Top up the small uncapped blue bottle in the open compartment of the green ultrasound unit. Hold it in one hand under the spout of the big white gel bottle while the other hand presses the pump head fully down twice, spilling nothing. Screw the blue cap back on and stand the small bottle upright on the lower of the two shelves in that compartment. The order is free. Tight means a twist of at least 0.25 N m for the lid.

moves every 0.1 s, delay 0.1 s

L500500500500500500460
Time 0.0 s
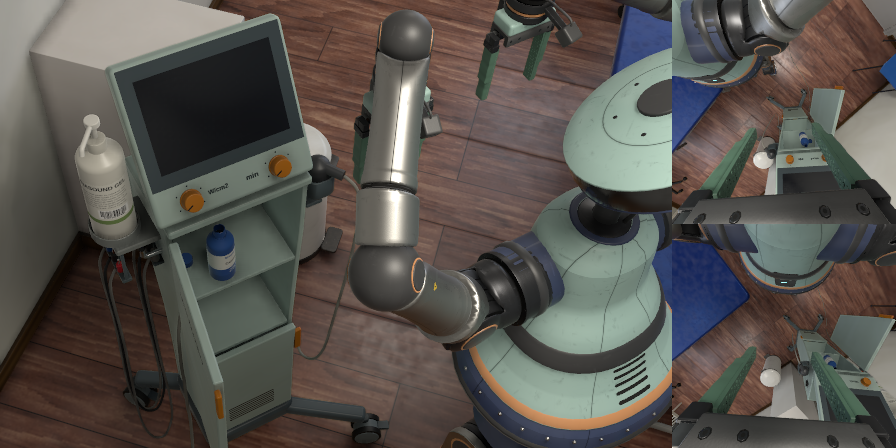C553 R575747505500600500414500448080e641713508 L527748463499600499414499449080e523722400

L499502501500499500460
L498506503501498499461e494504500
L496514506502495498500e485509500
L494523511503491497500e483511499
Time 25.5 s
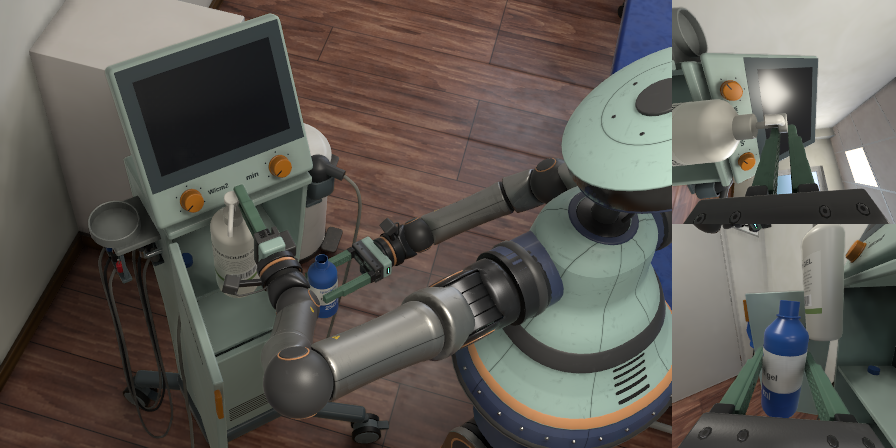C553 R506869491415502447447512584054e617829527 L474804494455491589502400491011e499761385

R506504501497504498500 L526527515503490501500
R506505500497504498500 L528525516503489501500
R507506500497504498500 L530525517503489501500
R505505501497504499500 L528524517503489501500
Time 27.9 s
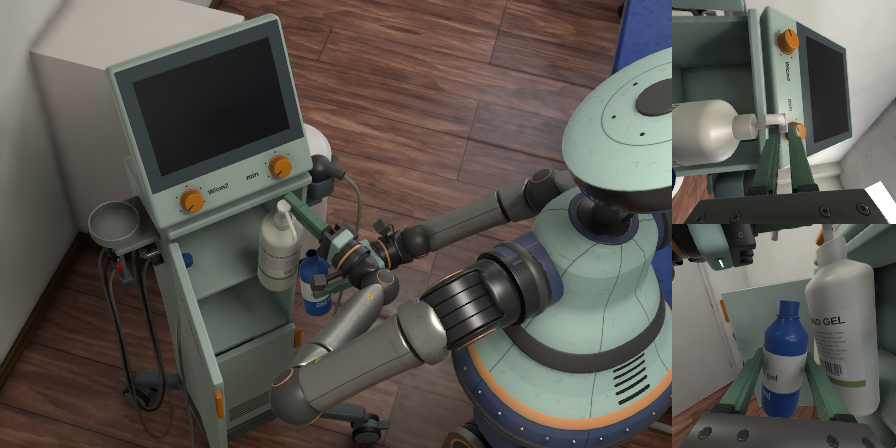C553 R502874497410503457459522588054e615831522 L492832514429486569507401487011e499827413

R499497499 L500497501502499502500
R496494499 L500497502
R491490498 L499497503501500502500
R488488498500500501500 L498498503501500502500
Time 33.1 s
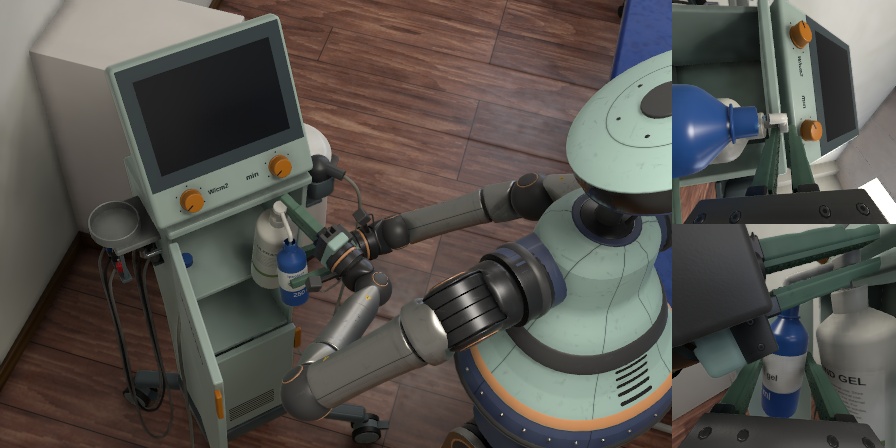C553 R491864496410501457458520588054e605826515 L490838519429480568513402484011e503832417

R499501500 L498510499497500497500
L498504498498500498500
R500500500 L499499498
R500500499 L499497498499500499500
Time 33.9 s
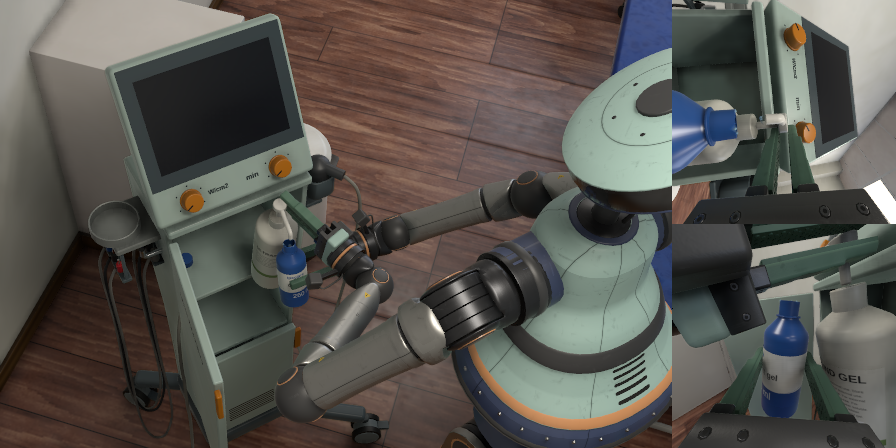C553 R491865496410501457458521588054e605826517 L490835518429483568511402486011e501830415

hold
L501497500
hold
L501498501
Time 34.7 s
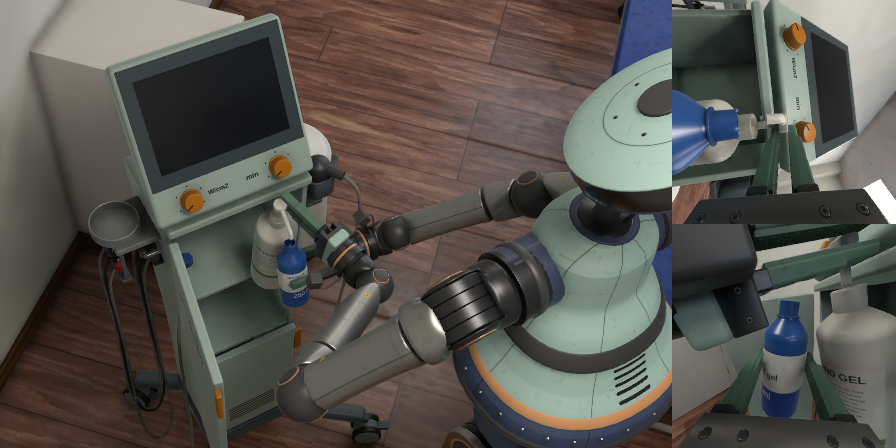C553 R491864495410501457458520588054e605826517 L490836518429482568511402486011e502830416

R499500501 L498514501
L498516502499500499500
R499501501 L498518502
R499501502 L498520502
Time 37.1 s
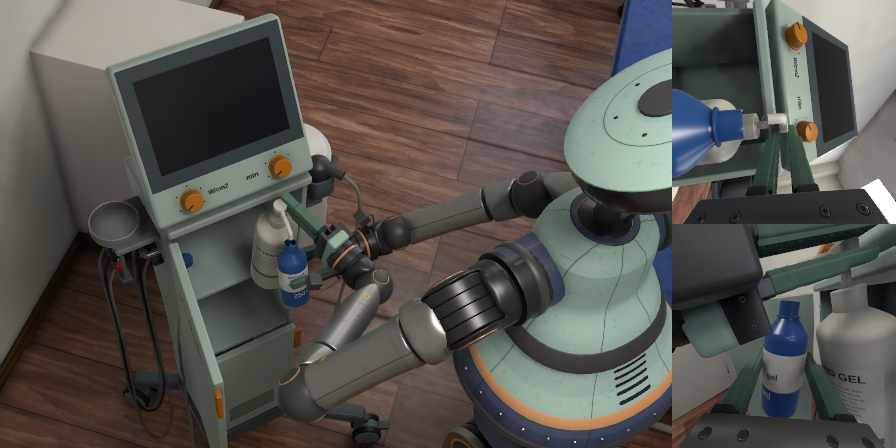C553 R491865496410501457458520588054e606826517 L490836518429481568512402485011e502830416

L500497499500500500500
R501500499 L500497499
R504502500 L500496499
R507505501
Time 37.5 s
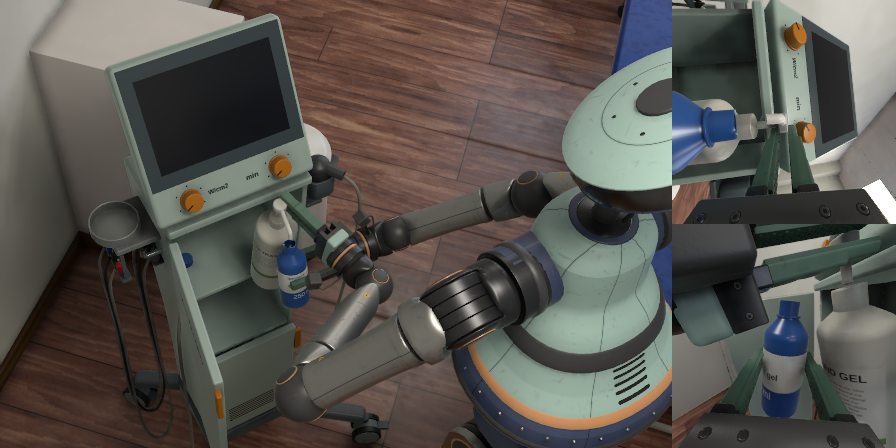C553 R492865495410501457458521588054e606826517 L490835518429483569510401486011e501829415

R511509502
R515513502
R518514501 L501496499
R520514500e513505511 L502496498
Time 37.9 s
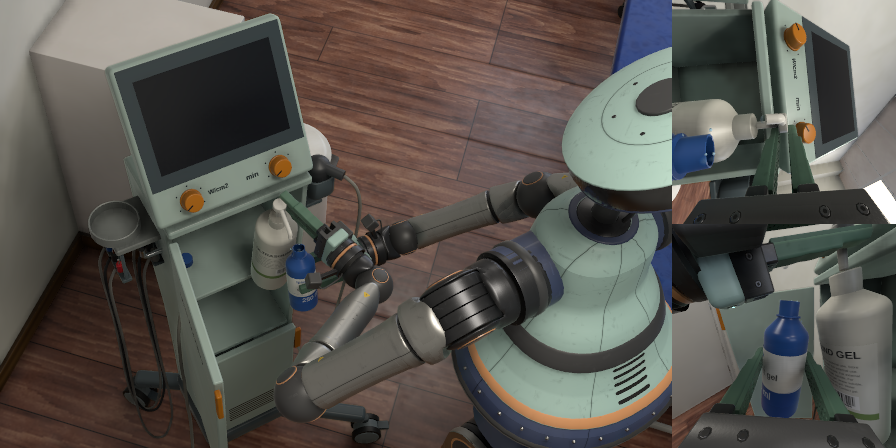C553 R497870496410501457458520588054e611830519 L490835518429483569510401486011e501829415

R522511496499499499500e517505514 L503494497
R522507494 L504492495501500501500
R521502491500500499500 L505490493501500500500
R520500490500500499500 L506490491
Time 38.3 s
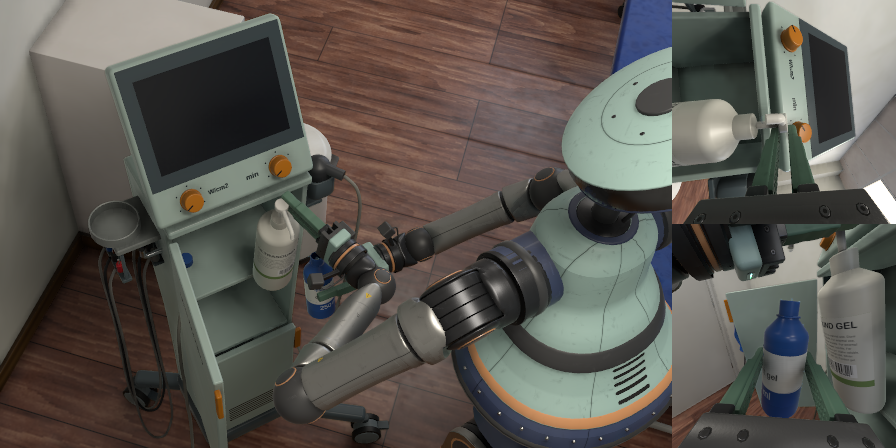C553 R506874494410502457458522588054e619832525 L492833516429485569509401487011e500828414

R515498492 L507489488
R510499494 L507489486502500501500
R505498496500500500500 L505487484501501501500
L501484483501503501500
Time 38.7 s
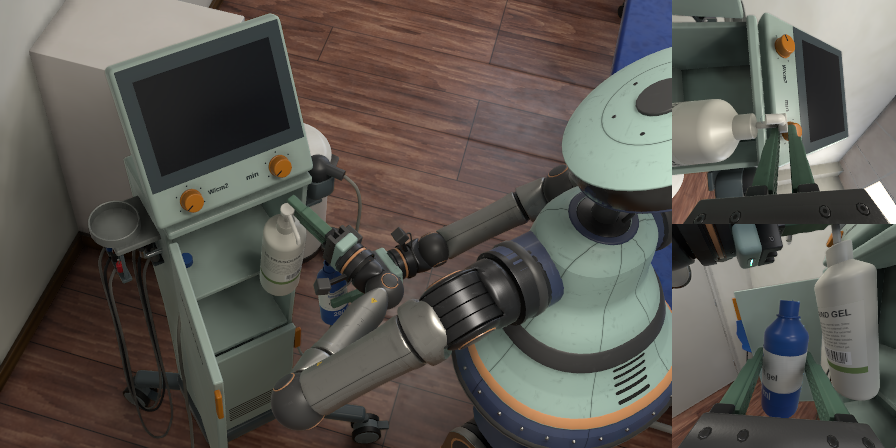C553 R511874491410503457458522588054e624834528 L494830511429486569507401487011e500827411

R501499500 L493479483501505502500
L485475483500508502500
L478472483500510502500
L474470483499511502500
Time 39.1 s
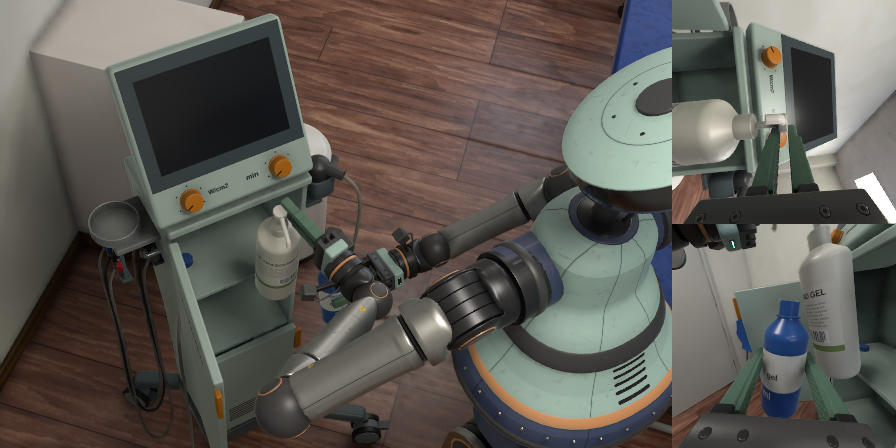C553 R511874492410503457458522588054e625834528 L490822504436487576505401488011e494813401

L472468483499511502500
L472468483499510502500
L474466483499509502500
L476463485499509502500e520434487
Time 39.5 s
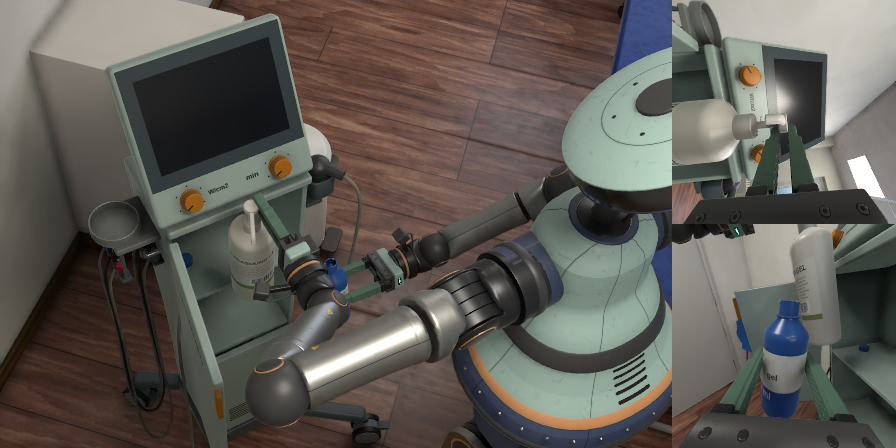C553 R511874492410503457458522588054e625834528 L477808496452490587503401490011e494771389

L481460488499508501500e525445487
L486458492499506501500e527455487
L492454495499504501500
R501499500 L495452497499503501500
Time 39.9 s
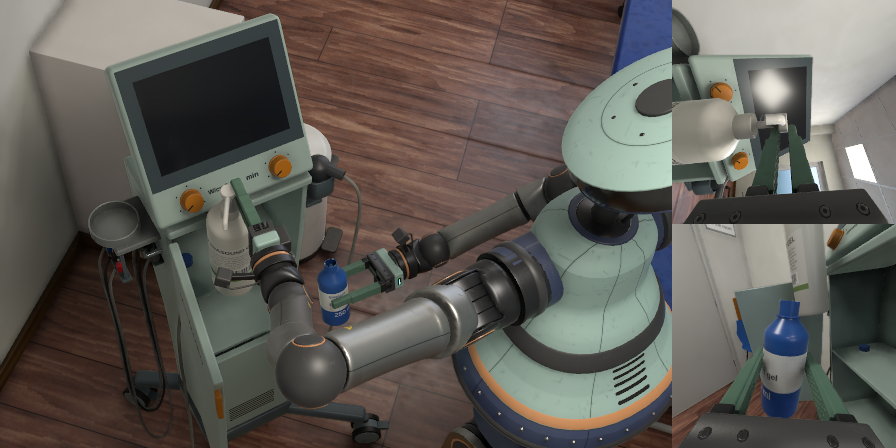C553 R511874491410503457458522588054e625834528 L471794493461494592501400494011e503753385

L497452498499504501500
L496453498499504502500e526481489
L491457496499503502500e521488490
L485464493500502501500e515494492
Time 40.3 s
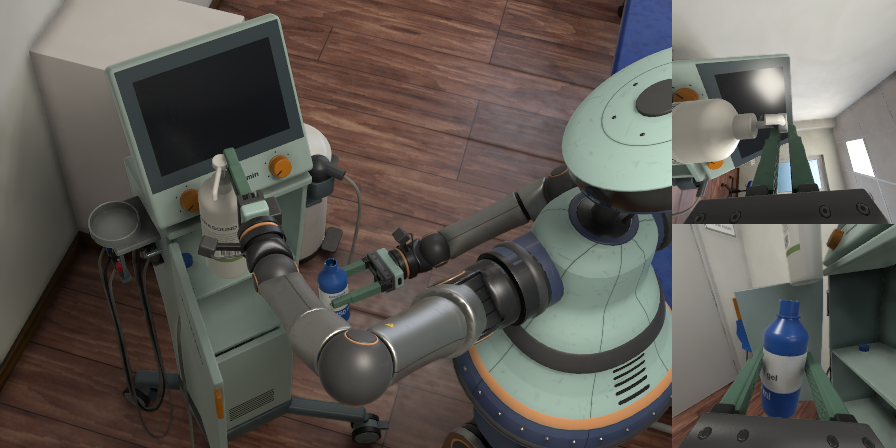C553 R511874492410503457458522588054e625834528 L469776492467498594501400499011e515742380

L477474489500502501500e507497497
L470483486
L464491483
L461496482
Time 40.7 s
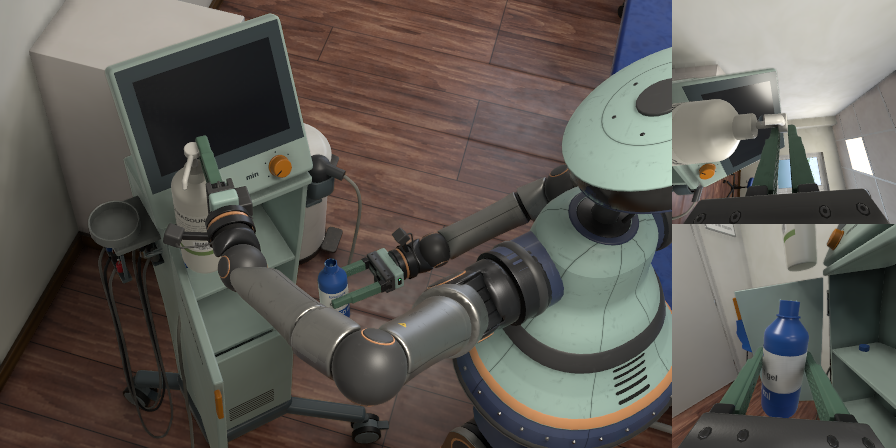C553 R511874491410503457458522588054e625834528 L456767486469500595501400500011e519739380

L459497483
L460496485
L463496493
L467496503
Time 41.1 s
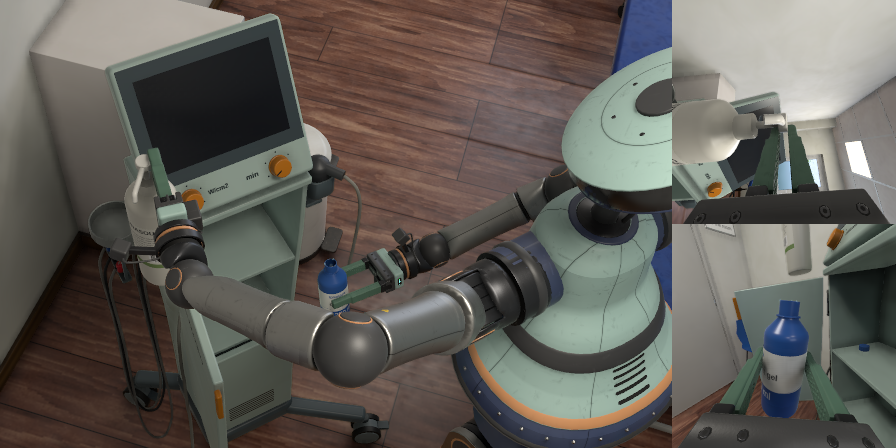C553 R511874491410503457458522588054e625834528 L439767481469500595501400501011e512739386

L473496518
L477497529
L480497535
L480497538
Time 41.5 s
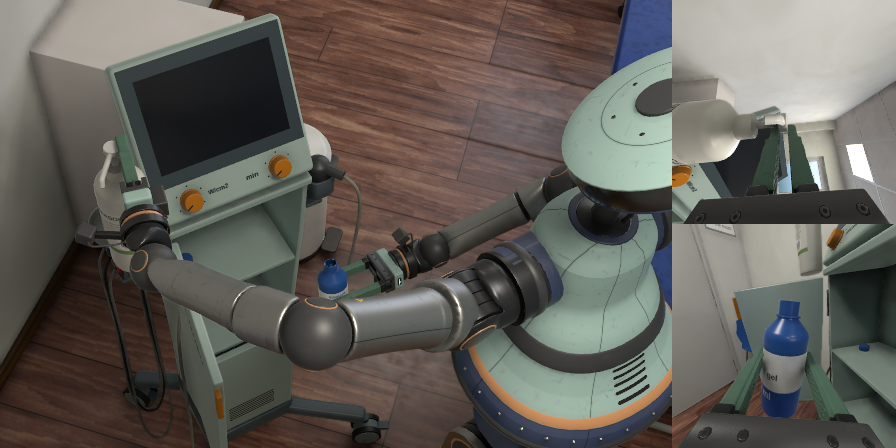C553 R511874491410503457459522588054e625834528 L429768490469500595501400500011e504743392

L481496539
L482496539
L484496535
L487496531
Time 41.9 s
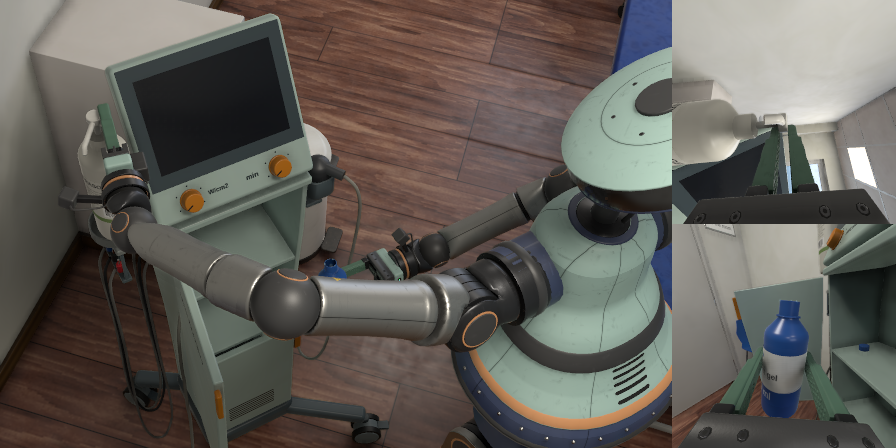C553 R511874491410503457459522588054e625834528 L420769506470500595501400500011e494748405

L491495522
L495494514501500501500
L499494506
hold
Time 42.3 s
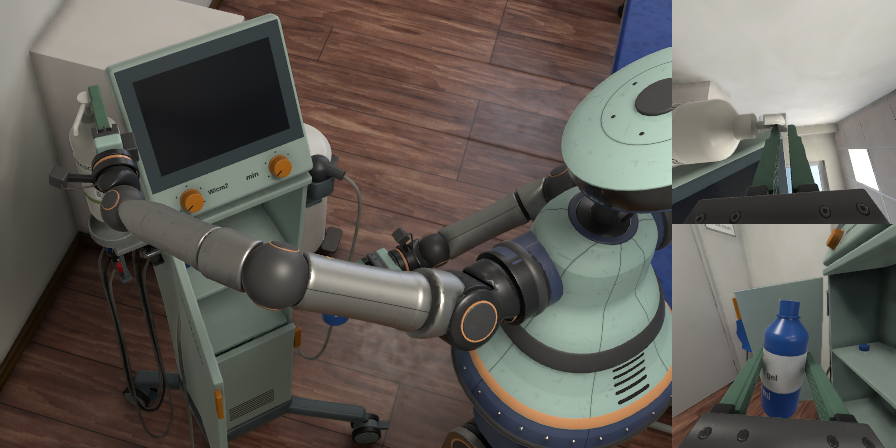C553 R511874491410503457458522588054e625834528 L416769515470499595501400500011e491750418

hold
hold
L501496500501500500500
hold
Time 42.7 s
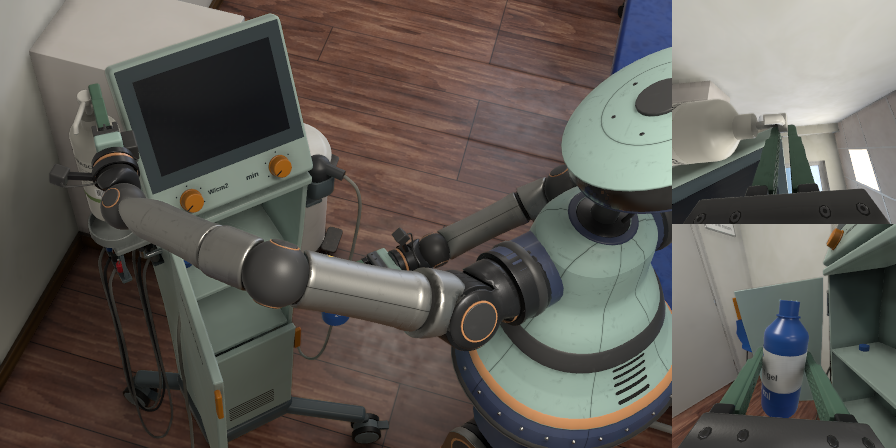C553 R511874492410503457458522588054e625834528 L416769515469500595501400500011e491750418

L502497499
L502498499
L502501499500500501500
L501504500499500501500
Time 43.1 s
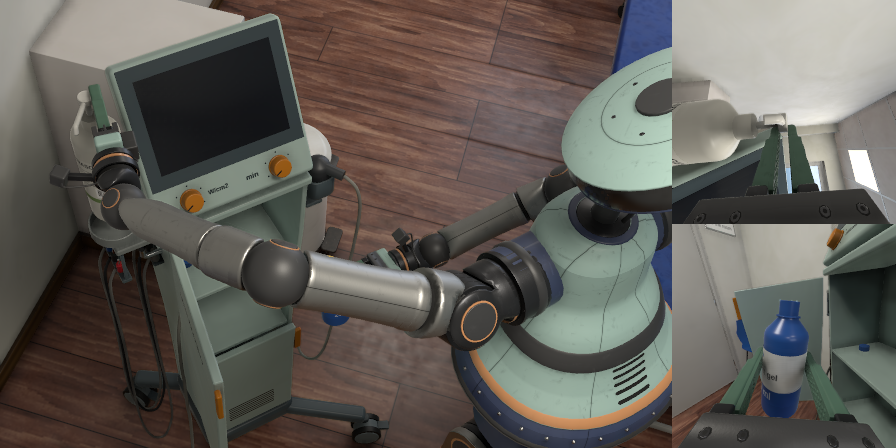C553 R511874491410503457458522588054e625834528 L416769515469500595500400500011e491750418

L501507500499500501500
L502508500499500501500
L502509499
L502509499
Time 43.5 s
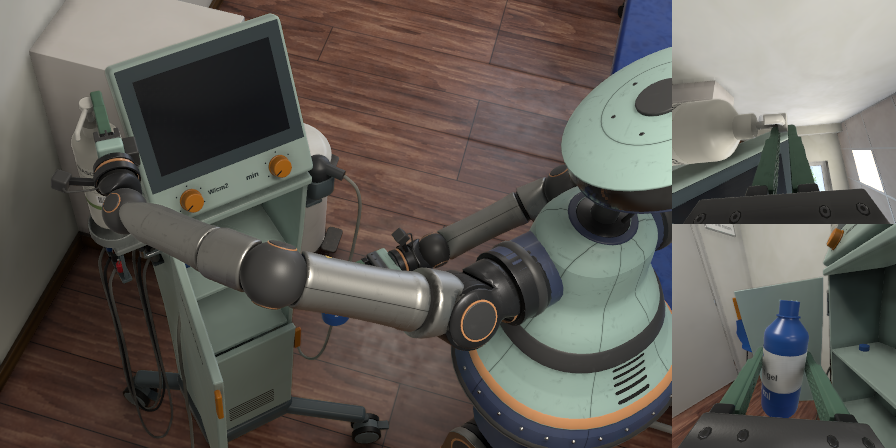C553 R511874491410503457458522588054e625834528 L416775515469502595501400503011e490751418

L502506500
L502503500500500501500
hold
hold
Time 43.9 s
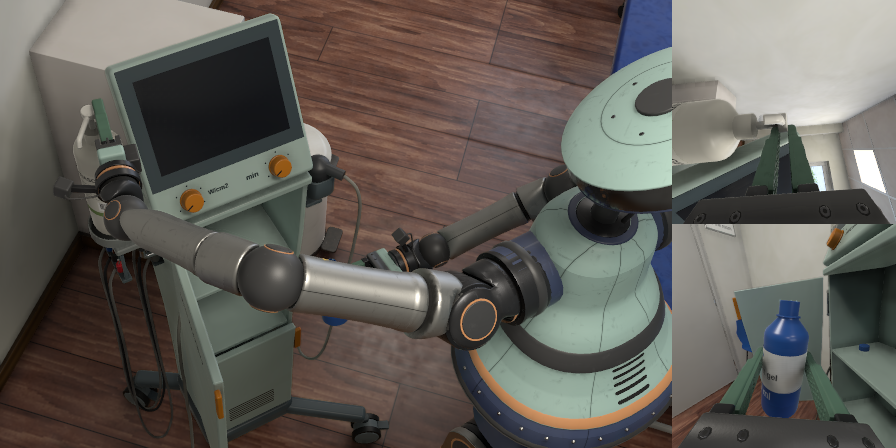C553 R511874491410503457458522588054e625834528 L416778515469503595501400503011e489753418

hold
L501497500
hold
hold
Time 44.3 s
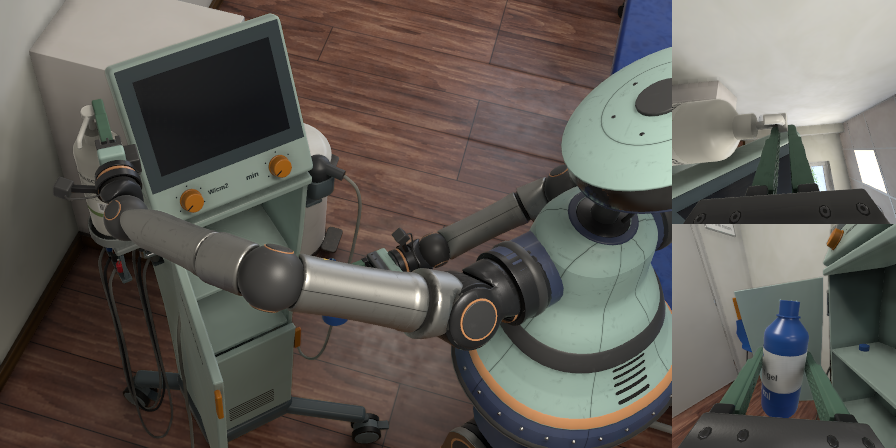C553 R511874491410503457458522588054e625834528 L416778515469503595501400503011e489753418

L502497499
L502499499
L502503499
L501506500
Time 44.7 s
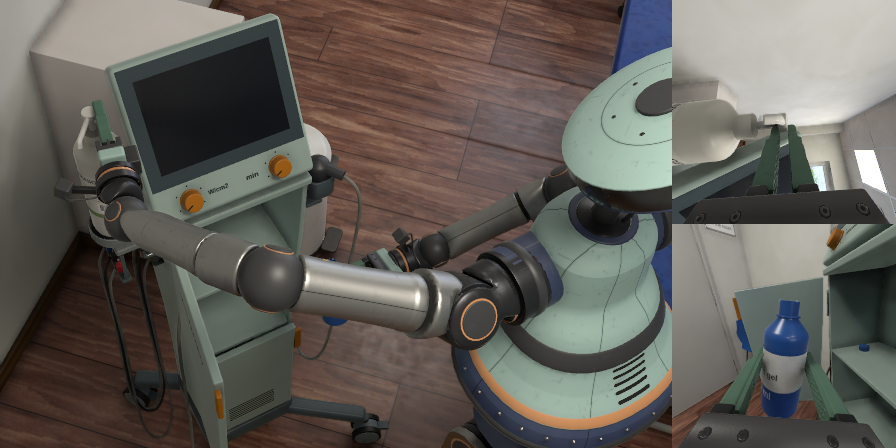C553 R511874491410503457458522588054e625834528 L416779515469502595501400503011e489753418

L501507500
L501506499
L502503499
L502501500
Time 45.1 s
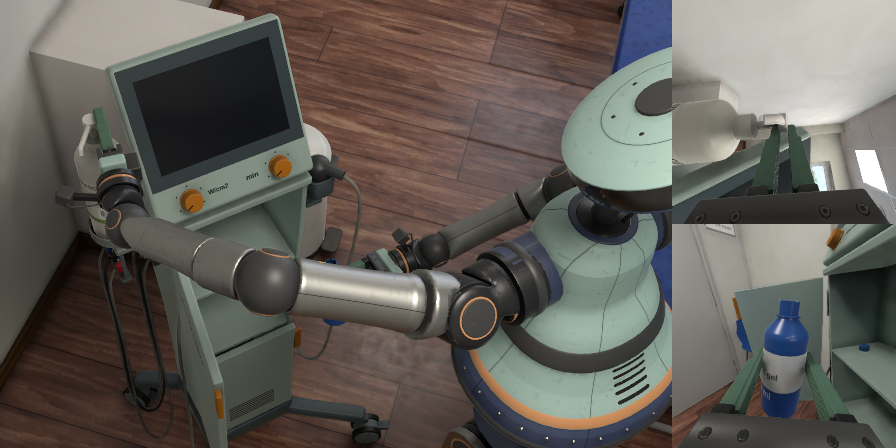C553 R511874491410503457458522588054e625834528 L416783515469502595501400503011e488755418

hold
hold
hold
L501498500
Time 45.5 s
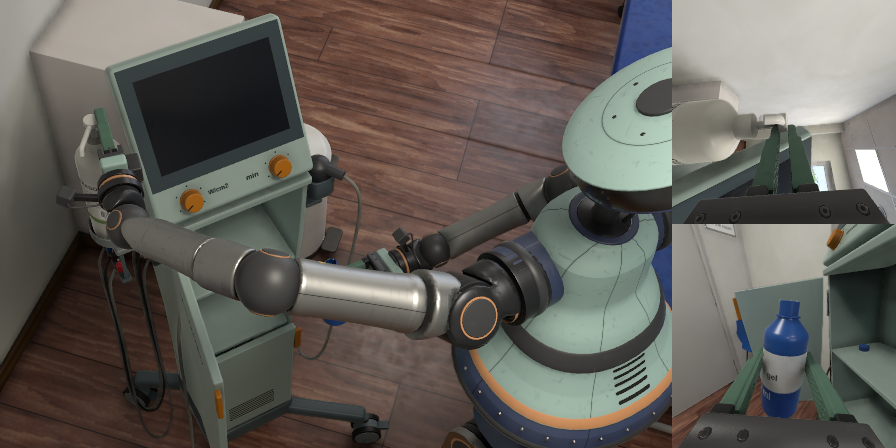C553 R511874491410503457458522588054e625834528 L416783515469502595501400503011e488755418

hold
hold
hold
L501499500500500500510
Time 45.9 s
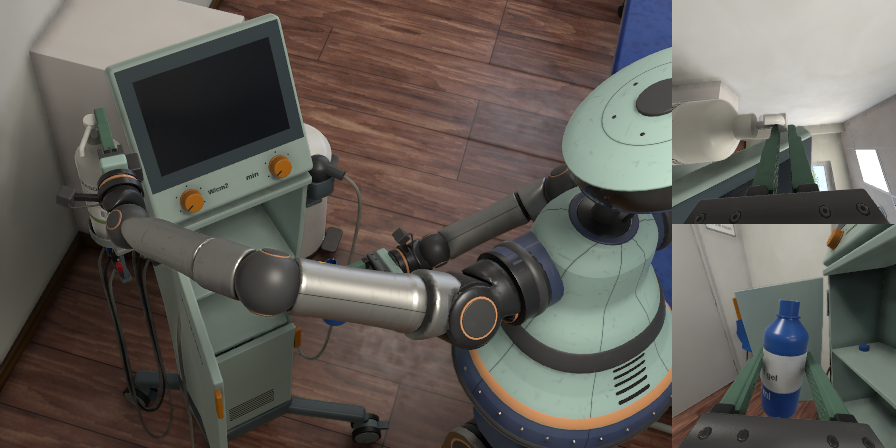C553 R511874491410503457458522588054e625834528 L416783515469502595501400503011e488755418

L501499500500500500507
hold
L500503499
L500502499500500500511
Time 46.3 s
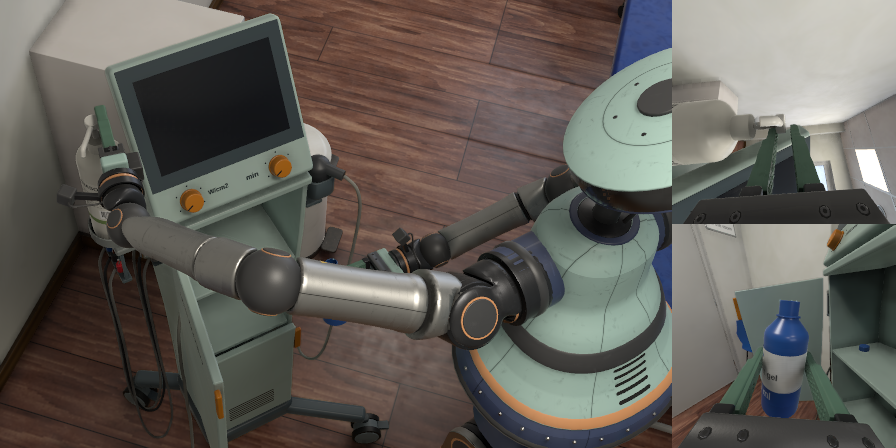C553 R511874491410503457458522588054e625834528 L416782515469502595501400503018e488755418

hold
L502502499
L503501497
L504499491500500499500
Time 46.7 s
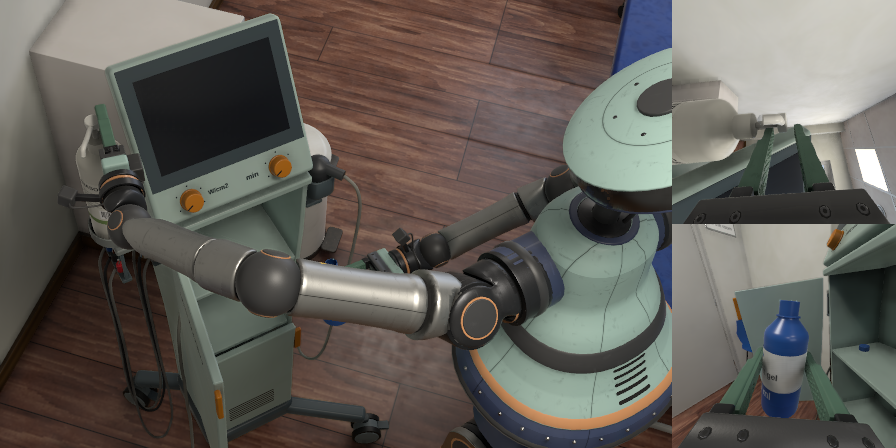C553 R511874491410503457458522588054e625834528 L417783515469502595501400503029e488755418

L505498484
L507499478
L509500473501500500500
L510500472
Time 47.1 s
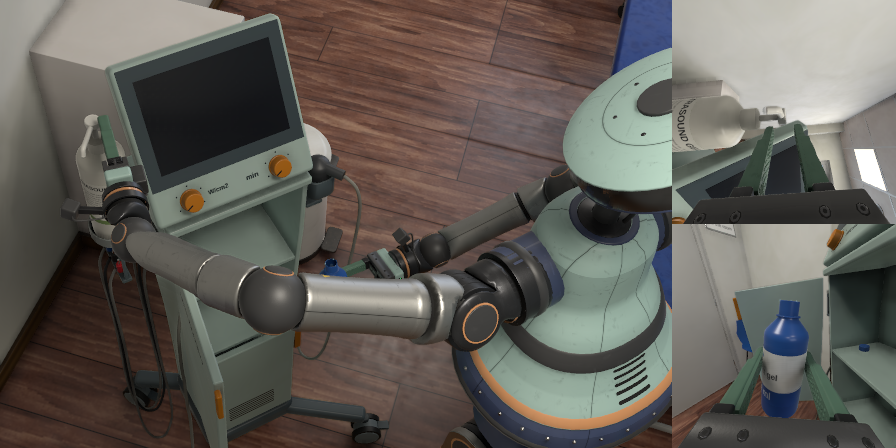C553 R511874491410503457458522588054e625834528 L419782507469502595501400502029e490755411

L510500471501501500500
L509499473501501500500
L508500474
L507499478501500500500
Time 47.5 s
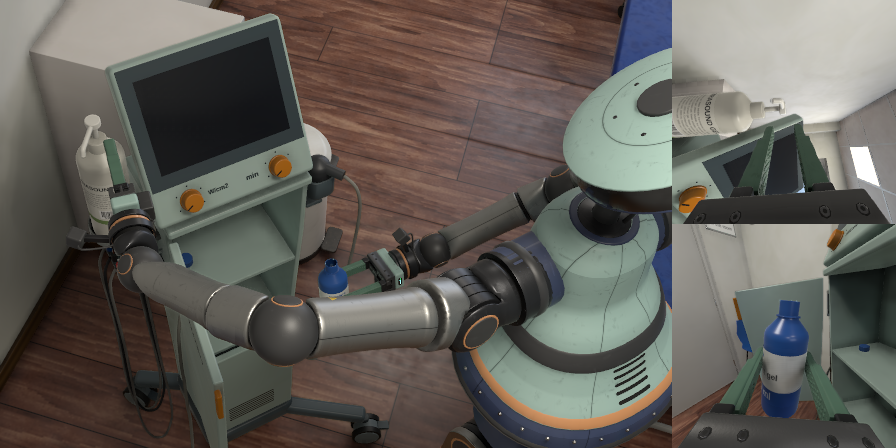C553 R511874491410503457458522588054e625834528 L423782495470501595500400501029e494754399

L505499484
L503500491
L501500496
hold
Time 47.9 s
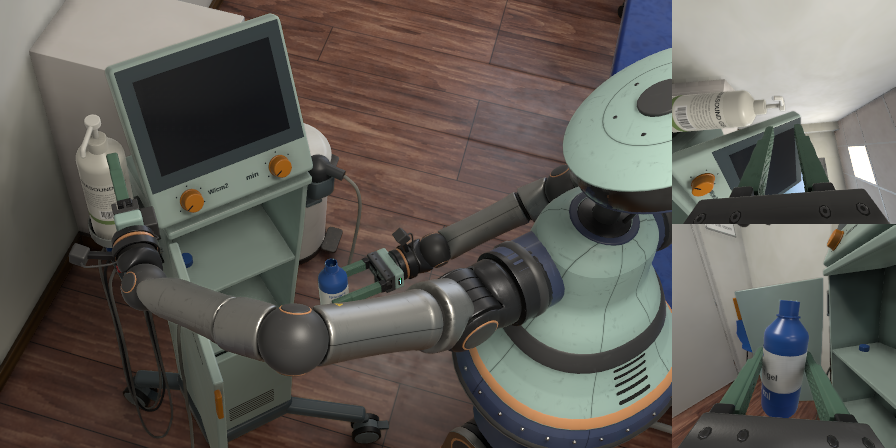C553 R511874491410503457458522588054e625834528 L425782489469500595500400500029e497752395

hold
hold
hold
L500500500
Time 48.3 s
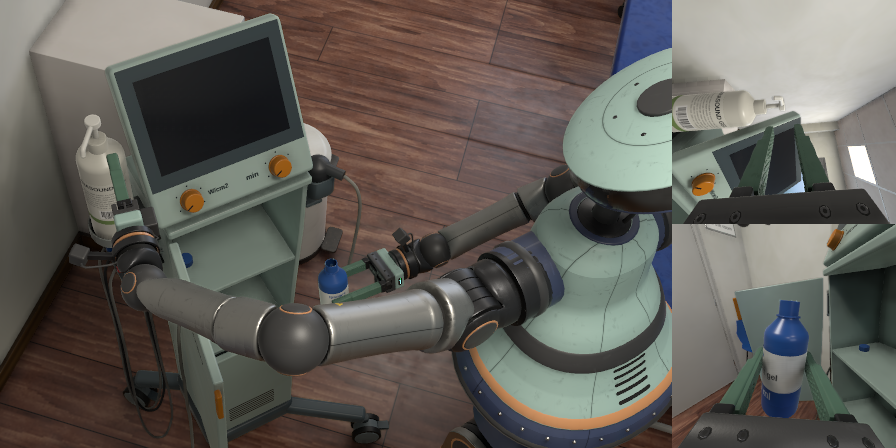C553 R511874491410503457458522588054e625834528 L425782489470500595500400500029e497752395

L499501501
hold
hold
hold
